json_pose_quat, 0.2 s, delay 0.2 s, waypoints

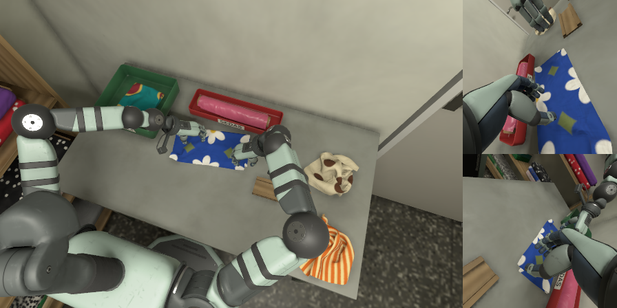R 480 -182 114, 1 -9 -100, -17 98 -9, 33, tips 12 16 104, 18 62 105, 3 63 105, -11 63 102. L 519 23 73, 3 -3 -100, -56 83 -4, 43, tips 12 -12 105, 18 -67 106, 3 -67 105, -11 -67 102. Base. Camera 141 -262 957, 39 15 -91, 34 -94 -1
{"right": {"position": [0.480, -0.182, 0.114], "rotation": [0.001, 0.088, -0.995, 0.043], "gripper": 0.033, "thumb": [0.012, 0.016, 0.104], "index": [0.018, 0.062, 0.105], "middle": [0.003, 0.063, 0.105], "ring": [-0.011, 0.063, 0.102]}, "left": {"position": [0.519, 0.023, 0.073], "rotation": [0.011, -0.292, 0.956, -0.017], "gripper": 0.043, "thumb": [0.012, -0.012, 0.105], "index": [0.018, -0.067, 0.106], "middle": [0.003, -0.067, 0.105], "ring": [-0.011, -0.067, 0.102]}, "base": [0.000, 0.000, 0.000]}

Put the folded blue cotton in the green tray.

{"right": {"rotation": [0.000, 0.086, -0.995, 0.046], "thumb": [0.012, 0.017, 0.104], "index": [0.018, 0.061, 0.105], "middle": [0.003, 0.062, 0.105], "ring": [-0.010, 0.062, 0.102]}, "left": {"position": [0.534, -0.003, 0.053], "rotation": [0.006, -0.160, 0.987, -0.009], "gripper": 0.044, "thumb": [0.012, -0.011, 0.105], "middle": [0.003, -0.069, 0.105], "ring": [-0.011, -0.068, 0.102]}}
